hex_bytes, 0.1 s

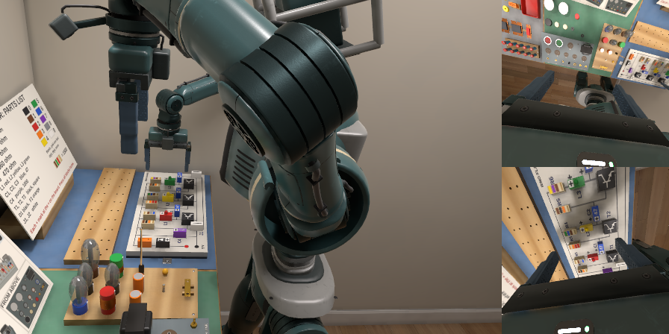R -187 568 1055, 0 100 0, 99 0 13, 106. L -139 222 519, 0 100 0, -13 0 99, 110. Base. Camera 724, 6 45 89, 99 -13 0

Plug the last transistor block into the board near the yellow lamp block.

800800800800800800000800800800800800800000800800800
